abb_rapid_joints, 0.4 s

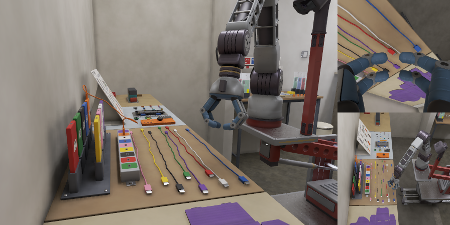R joints -43 21 115 0 29 -92, 708 371 119, 20 18 -96, -70 71 -1, 18, tips 18 -17 130, 18 17 131, -18 17 131, -18 -17 130. Torso joints 336. Base. Camera 1008 977 310, -23 -95 -21, -97 23 0
MoveAbsJ [-42.7,20.5,114.6,0.1,29.3,-92.0], vmax, fine, tool0;
g_MoveTo 17.9;
Set_thumb [18.4,-17.2,130.5];
Set_index [18.4,16.7,130.6];
Set_middle [-18.4,17.2,130.9];
Set_ring [-18.4,-17.2,130.5];
Set_torso [335.8];
Set_base [0.0,0.0,0.0];

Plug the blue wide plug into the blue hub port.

MoveAbsJ [-49.4,33.9,100.0,-3.9,47.2,-122.3], vmax, fine, tool0;
Set_index [18.4,16.2,130.2];
Set_middle [-18.4,17.1,131.0];
Set_ring [-18.4,-17.5,130.7];
Set_base [-0.2,0.0,0.0];
